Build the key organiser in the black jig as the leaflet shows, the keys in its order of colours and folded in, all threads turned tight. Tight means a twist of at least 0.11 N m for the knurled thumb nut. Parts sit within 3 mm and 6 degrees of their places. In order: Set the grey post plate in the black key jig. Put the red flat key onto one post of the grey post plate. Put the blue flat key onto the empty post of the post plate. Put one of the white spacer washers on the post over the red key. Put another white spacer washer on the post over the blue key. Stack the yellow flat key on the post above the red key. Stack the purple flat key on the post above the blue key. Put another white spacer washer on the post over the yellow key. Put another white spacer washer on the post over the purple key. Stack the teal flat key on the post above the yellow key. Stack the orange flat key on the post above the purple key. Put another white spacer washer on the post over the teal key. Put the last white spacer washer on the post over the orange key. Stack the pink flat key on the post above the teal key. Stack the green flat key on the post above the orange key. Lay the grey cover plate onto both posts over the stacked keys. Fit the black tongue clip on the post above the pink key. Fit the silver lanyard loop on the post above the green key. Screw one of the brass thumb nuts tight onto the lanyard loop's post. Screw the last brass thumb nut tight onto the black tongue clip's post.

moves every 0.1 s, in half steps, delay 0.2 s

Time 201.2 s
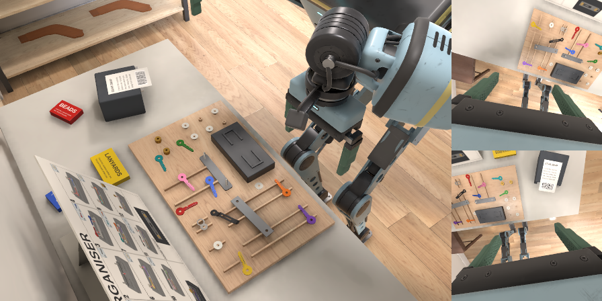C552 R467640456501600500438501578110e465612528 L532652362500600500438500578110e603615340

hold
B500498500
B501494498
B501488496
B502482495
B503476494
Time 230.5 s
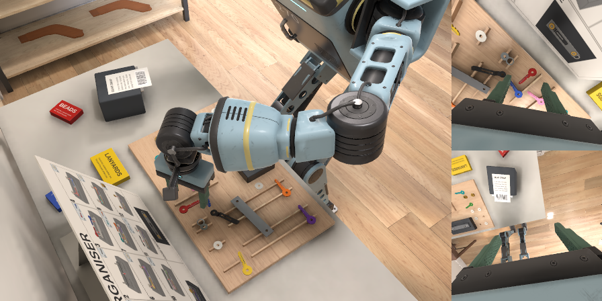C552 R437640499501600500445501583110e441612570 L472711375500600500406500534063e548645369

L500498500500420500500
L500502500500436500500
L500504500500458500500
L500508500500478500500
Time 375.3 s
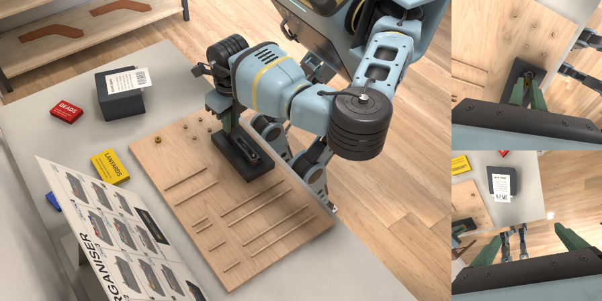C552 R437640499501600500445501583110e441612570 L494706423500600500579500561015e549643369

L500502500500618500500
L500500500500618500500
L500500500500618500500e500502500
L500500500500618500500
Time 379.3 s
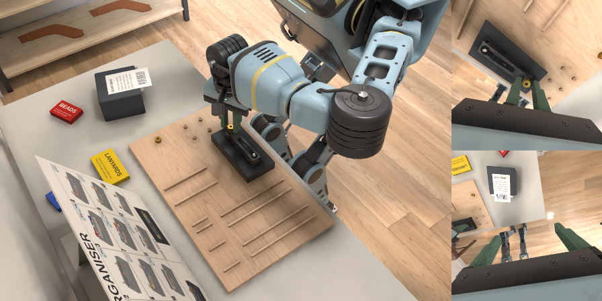C552 R437640499501600499445501583110e441612570 L494706423500600500413500549023e548642369

L500500500500560500500e502500499
L501500502500604500500
L501500502500612500500e500500500
L500500500500614500500
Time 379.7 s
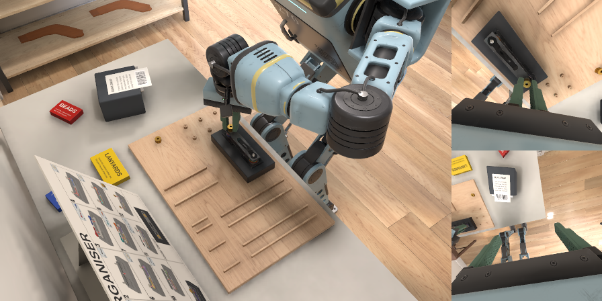C552 R437640499501600499445501583110e441612570 L494706423500600500408500539014e548642369

L500500500502616499500
L500500500502614499500e500502500
L500500500500614500500
L500500500500614500500
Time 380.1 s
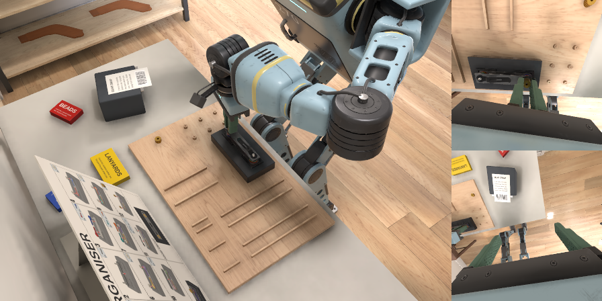C552 R437640499501600500445501583110e441612570 L494706423500600500469500595014e549643369

L500500500500614500500e500500500
L500500500500614500500
L500500500500614500500
L500500500500614500500e500500500
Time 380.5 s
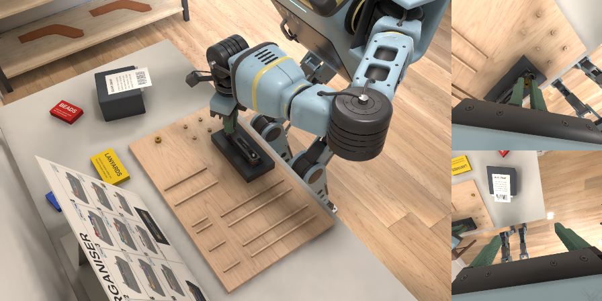C552 R437640499501600499445501583110e441612570 L494706423500600500551500586014e549643369

L500500500500612500500
L500500500500614500500
L500500500499614498500e497502500
Re500502500 L500500500500614500500
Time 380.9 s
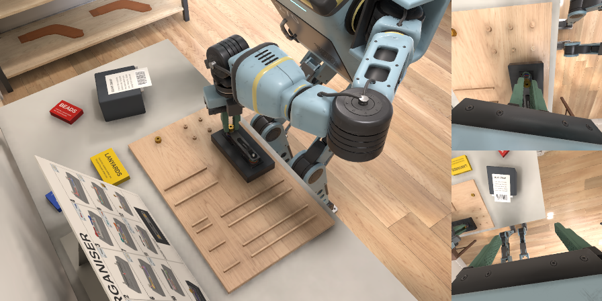C552 R437640499501600499445501583110e441612570 L494706423500600500598500518014e549644369

L501498502500614500500
L501500502500614500500
L501502502500614500500
L501498502500614500500e502502499
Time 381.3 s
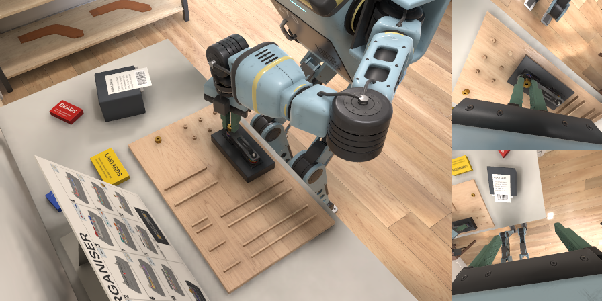C552 R437640499501600499445501583110e441612570 L494706423500600500578500438014e549644369

L501498502500614500500
L501498502500614500500e500500500
L500500500500612497500
L500500500500612497500e497496502
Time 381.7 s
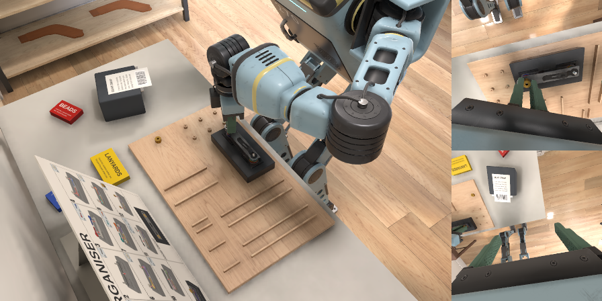C552 R437640499501600500445501583110e441612570 L494706423499600500504500400014e549645369

L500498500500580500500
L501498502500534500500
L501500502500508500500
hold
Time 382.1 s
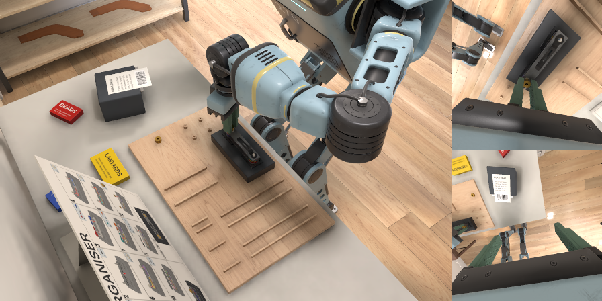C552 R437640499501600499445501583110e441612571 L494706423500600500443500418014e549644369

L500500500500498500510
L500500500500466500509
L500500500500420500500
L500500500500394500500e498496501
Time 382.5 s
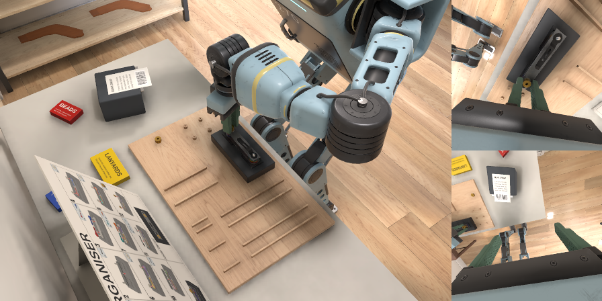C552 R437640499501600500445501583110e441612571 L494706423500600500441499420018e549645369

L500500500500386500500
L500500500500386500500
L502500499500388500500e503500498
L502500499500386500500
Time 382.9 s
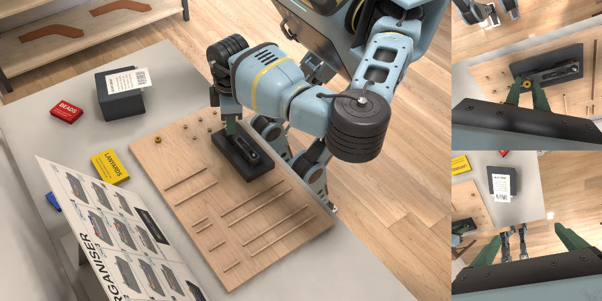C552 R437640499501600500445501583110e441612570 L494706423500600500507500400023e548644369

L500500500500386500500e502496499
L500500500500386500500
L500500500500386500500e500496500
L500500500500386500500
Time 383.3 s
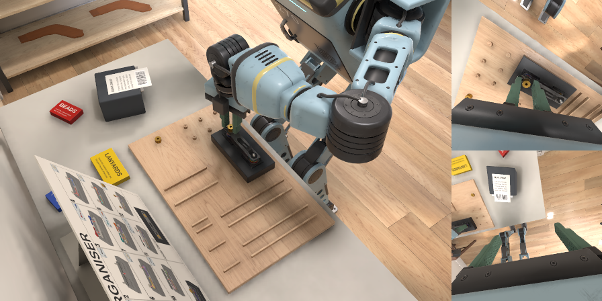C552 R437640499501600499445501583110e441612570 L494706423500600500585500448023e549644369

L500500500500386500500e500496500
L500500500500388500500
L500500500500388500500
L500500500500386500500e500494503
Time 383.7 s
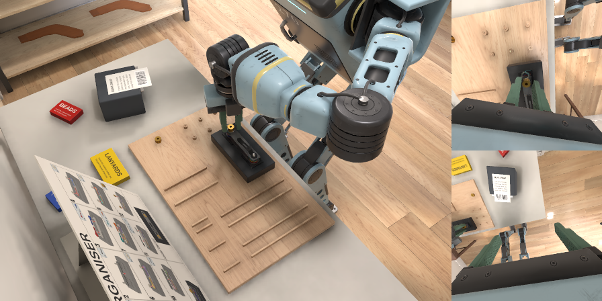C552 R437640499501600500445501583110e441613570 L495706423500600500595500530023e549644369

L500500500500386500500
L498502501500386500500
L500504500500386500500e497498500
L500498500500386500500
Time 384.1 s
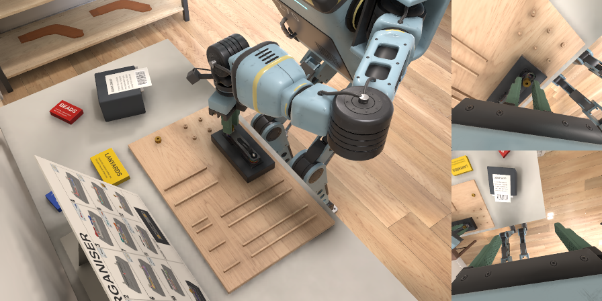C552 R437640499501600499445501583110e441611571 L495706423500600500540500592023e549643369

L501498502500386500500
L498496501500384500500e500494500
L500502500500386500500
L499500498500388500500
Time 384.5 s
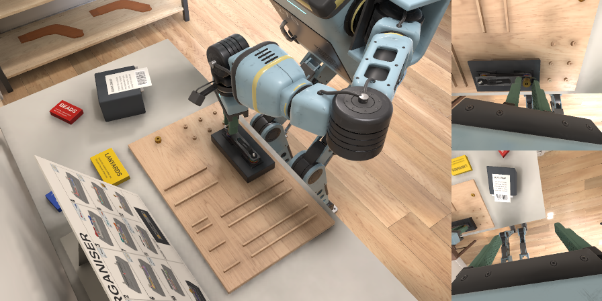C552 R437640499501600499445501583110e441613570 L494706423500600500457500590023e549643369

L500500500500388500500e500492503
L500500500500386500500
L500500500500436500477
L501504502500528500500
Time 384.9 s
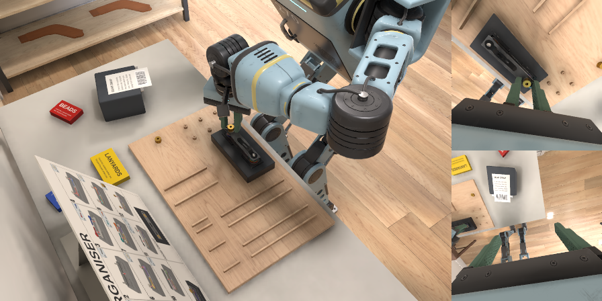C552 R437639499501600499445501583110e441612570 L494705423500600500404500527023e548642369

L500500500500592500500
L500500500500612500500e498498501
L500500500500614500500
L500500500500612500500
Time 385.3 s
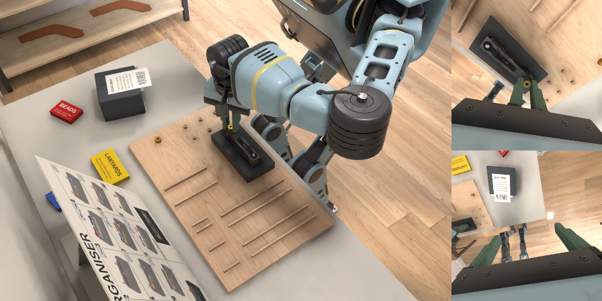C552 R437640499501600500445501583110e441612571 L494706423500600500414500551014e548642369

L500500500502614499500e500500500
L500500500502614499500
L500500500500614500500
L500500500501614502500
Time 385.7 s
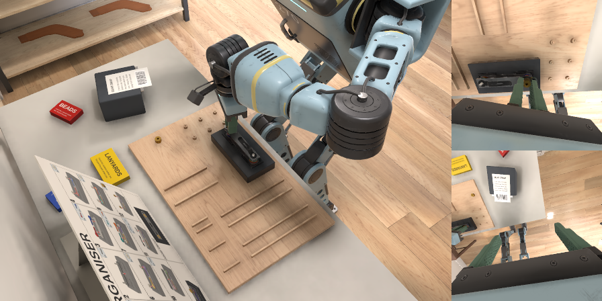C552 R437640499501600500445501583110e441612570 L494706423500600500482500598014e548642369

L500500500500614500500e502500499
L500500500500614500500
L500500500500614500500
L500500500500614500500e502502499
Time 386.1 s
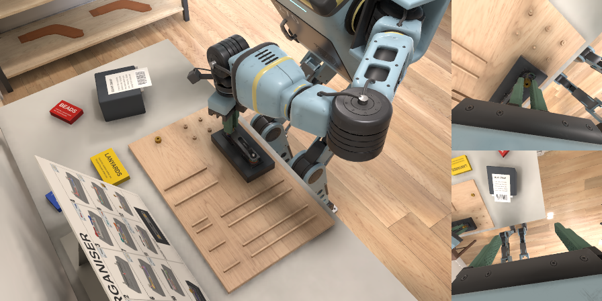C552 R437640499501600500445501583110e441612570 L494706423500600500562501578014e549643369

L500500500499614498500
L500500500499612498500e497496502
L501500502502614499500
L501500502502616499500
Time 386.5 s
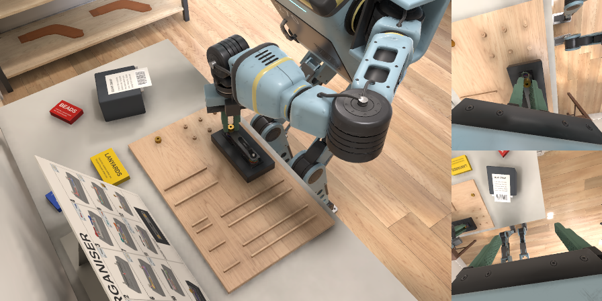C552 R437640499501600500445501583110e441612570 L494706423500600500600500505014e549644369

L501500502500618500500e498500501
L501498502500616500500
L501498502500616500500
L500498500500616500500
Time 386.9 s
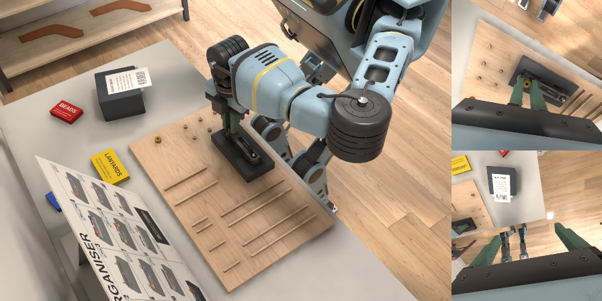C552 R437640499501600500445501583110e441612571 L494706423499600500568500427014e549644369

L500500500500614500500e498500501
L500500500500614500500
L500500500500614500500
L500500500502592499500e500498500
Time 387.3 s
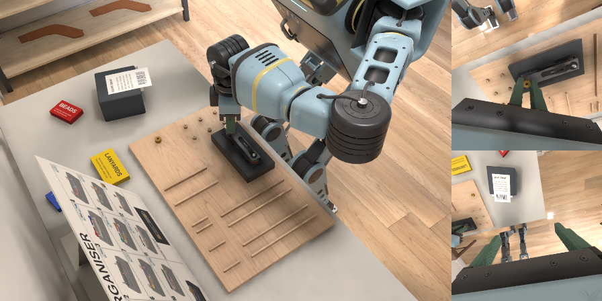C552 R437640499501600500445501583110e441612571 L494706423500600500500500400014e549645369

L500500500502546499500
L500500500500514500500
hold
hold
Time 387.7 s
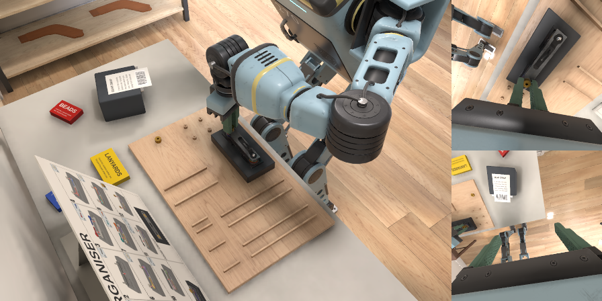C552 R437640499501600500445501583110e441612570 L494706423500600500440500420014e549645369

L500500500500452500510
L500500500500404500509
L500500500500388500500e502498499
L502500499500388500500
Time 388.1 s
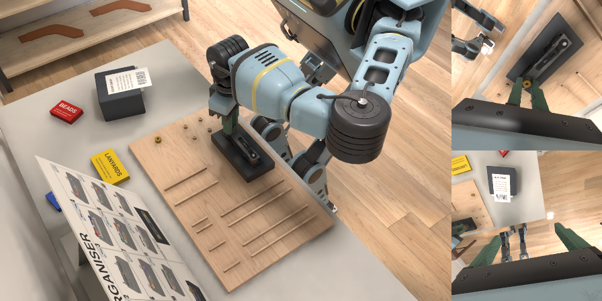C552 R437640499501600499445501583110e441612570 L494706423500600500461500408024e549645369

L502500499500388500500
L500500500500388500500e500496500
L500500500500386500500
L500500500500386500500
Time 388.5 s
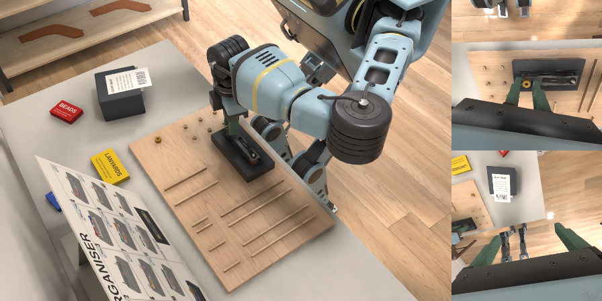C552 R437640499501600500445501583110e441612570 L494706423500600500543500410023e549645368

L500500500500386500500e500496500
L500500500500386500500
L500500500500386500500
L500500500500384500500e500496500
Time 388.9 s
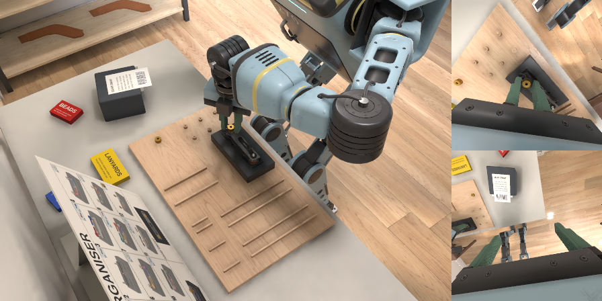C552 R437640499501600500445501583110e441613570 L494706423500600500596500473023e549644368

L500500500500386500500
L498500501500386500500e498494501
L500500500500388500500
L500500500500386500500
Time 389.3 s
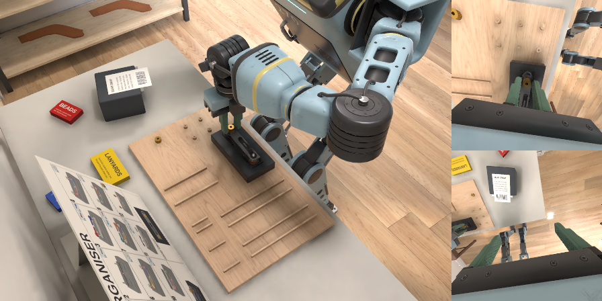C552 R437640499501600500445501583110e441613570 L494706423500600500583500555023e549644369

L501502502500386500500e497496502
L501500502500386500500
L500500500500386500500
L500500500500386500500e500496500
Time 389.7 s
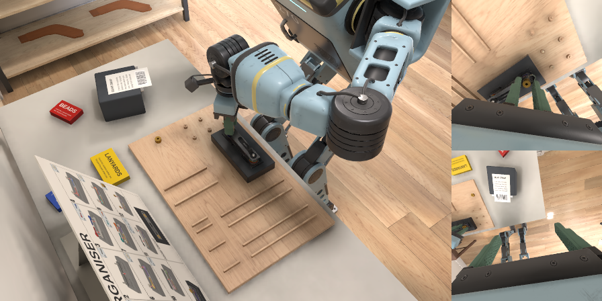C552 R437640499501600500445501583110e441612570 L494706423500600500513500599023e548643369

L500500500500384500500
L500498500500384500500
L500500500500386500500e500496500
L499500498500386500500
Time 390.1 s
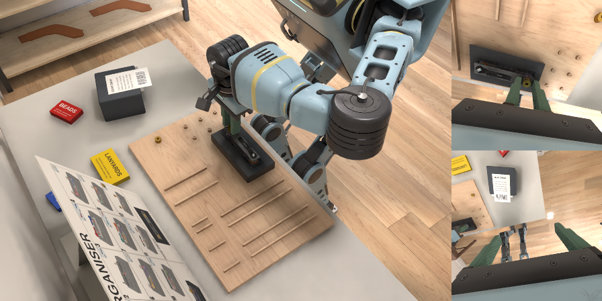C552 R437640499501600500445501583110e441612570 L494706423500600500434500575023e548643369

L497500500498394501477
L500500500500464500500e500498500
L501500502500554500500
L501500502500602500500e502500499
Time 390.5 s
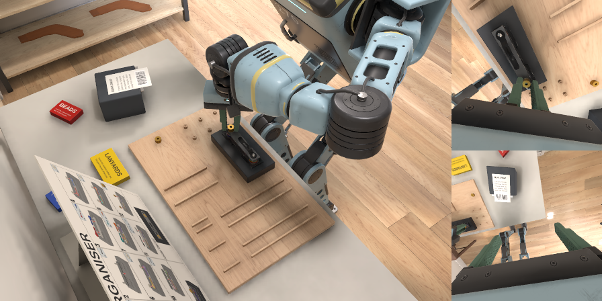C552 R437640499501600499445501583110e441613570 L494706423500600500400500508015e548642369

L500500500500614500500
L500500500502614499500e502502499
L500500500502614499500
L500500500500614500500e500502500
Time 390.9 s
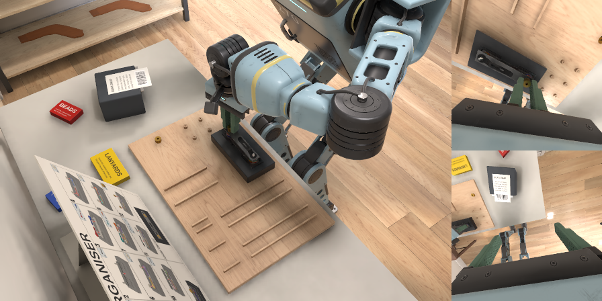C552 R437640499501600499445501583110e441612570 L494706423500600500424500565015e548642369

L500500500500614500500
L500500500500614500500e500500500
L500500500500612500500
L500500500500614500500
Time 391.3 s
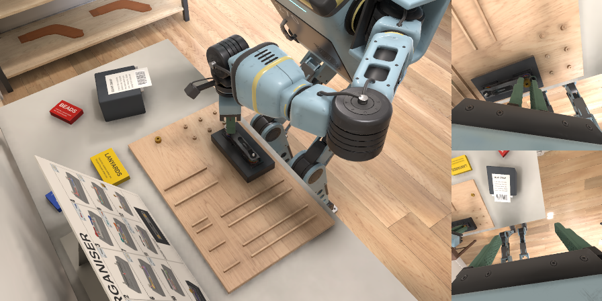C552 R437640499501600500445501583110e441612570 L494706423500600500509500600015e549643369

L500500500500614500500e500500500
L500500500500616500500
L500500500500616500500
L500500500500614500500e498500501
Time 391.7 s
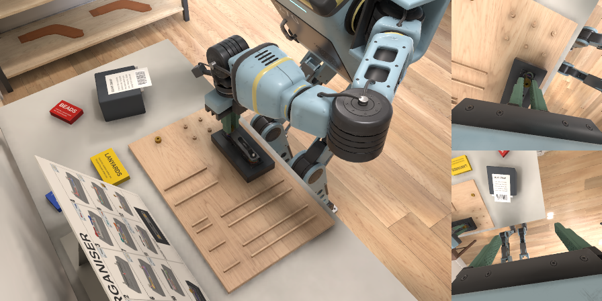C552 R437640499501600499445501583110e441612570 L494706423500600500574500567015e549644369

L500500500500614500500
L500500500500614500500
L500500500500616500500e498500501
L501500502500616500500
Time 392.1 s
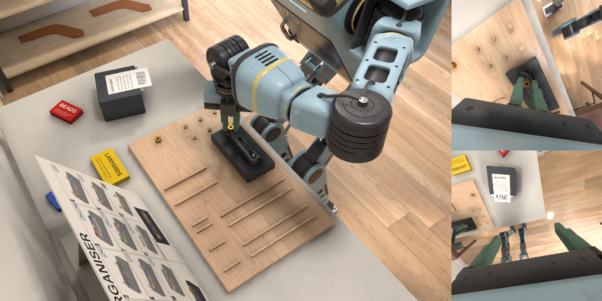C552 R437640499501600500445501583110e441612570 L494706423500600500597500477015e549644369

L501500502500616500500
L501500502500616500500e498498501
L501500502500614500500
L501500502500612500500
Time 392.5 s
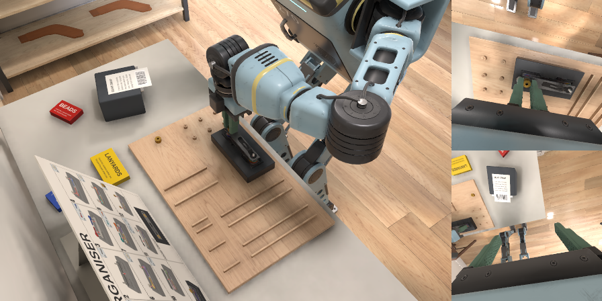C552 R437640499501600500445501583110e441612570 L494706423500600500545500411015e549645369

L500500500502614499500e500502500
L500500500502614499500
L501498502500580500500
L501498502500534500500
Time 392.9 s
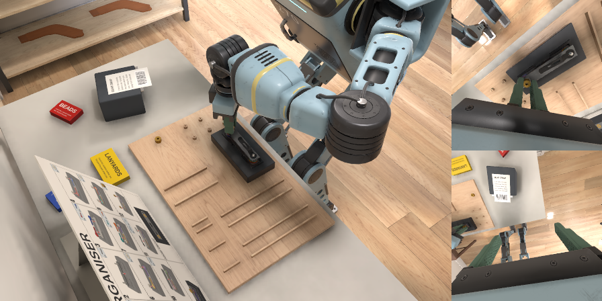C552 R437640499501600500445501583110e441612570 L494706423500600500463500407015e548645369

hold
L500500500
L500500500500498500510
L500500500500466500508
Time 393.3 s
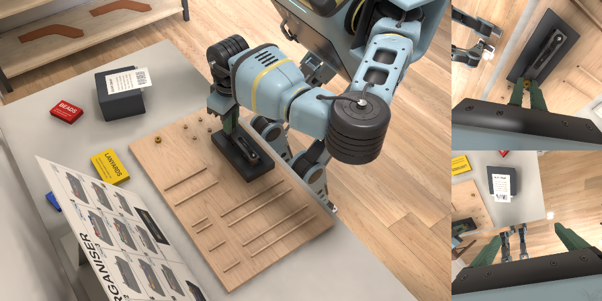C552 R437640499501600500445501583110e441612570 L494706423500600500441500420015e548645369

L500500500500418500500e502496499
L500500500500388500500
L500500500500382500500e502496499
L500500500500382500500
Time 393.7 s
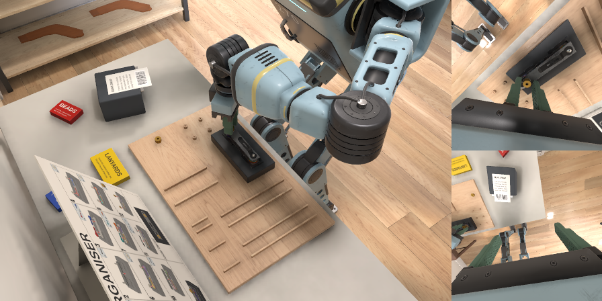C552 R437640499501600499445501583110e441612570 L494706423500600500477500403023e548645369

L502500499500380500500e502496499
L502500499500382500500
L500500500500382500500
L498498501498382501500e500496500
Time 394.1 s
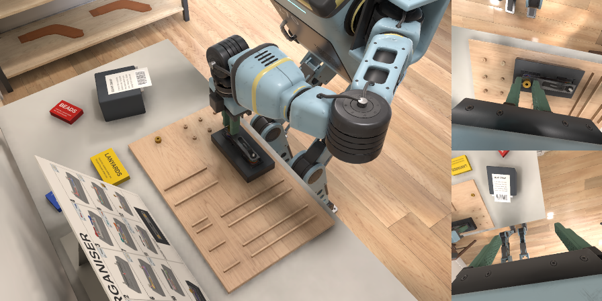C552 R437640499501600500445501583110e441613570 L495706423500600500561500421023e549645369

L500502500500380500500
L500502500500382500500e502494499
L500502500500382500500
L500498500500380500500
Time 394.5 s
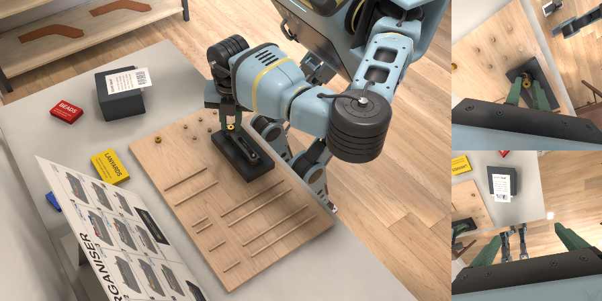C552 R437640499501600499445501583110e441612570 L495706423500600500600500497023e549645369

L500498500500382500500e502496499
L500500500500382500500
L500500500500386500500e500492503
L500500500500386500500
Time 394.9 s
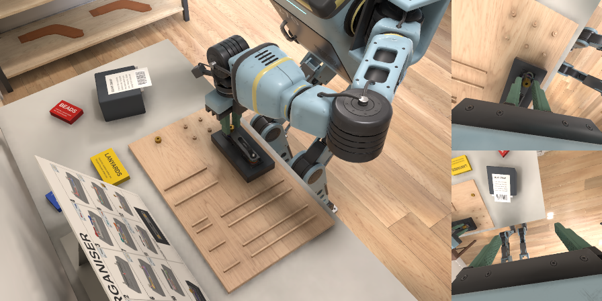C552 R437640499501600500445501583110e441613570 L494706423500600500565500576023e549644369

L500502500500386500500
L501504502500386500500e497500500
L497498500500384500500
L500498500500382500500
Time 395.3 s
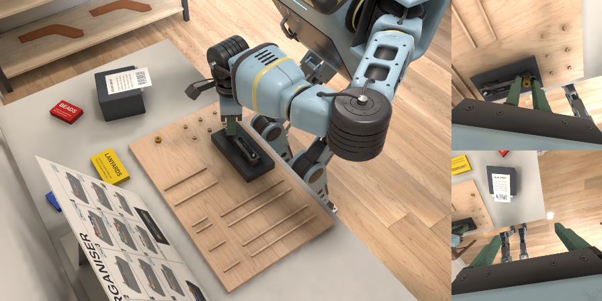C552 R437640499501600500445501583110e441612571 L495706423500600500486500599023e549644369

L500496500498384501500e501492502
L501502502500384500500
L497502500500384500500e498492501
L500504500500382500500
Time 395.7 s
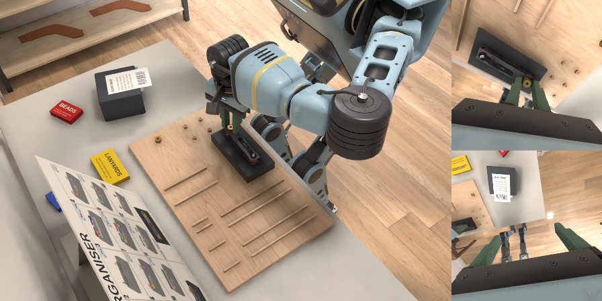C552 R437639499501600499445501583110e441612570 L494706423500600499415500553023e548643369

L500496500501382502500
L500498500501404502500
L500502500500450500500e500496500
hold
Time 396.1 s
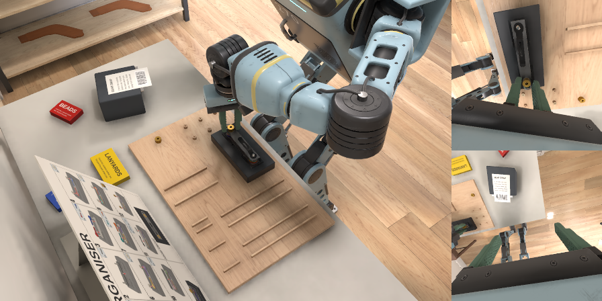C552 R437640499501600500445501583110e441612570 L494706423500600500405500469023e548642369

L500498500500498500500
hold
L500500500
L500500500500522500477
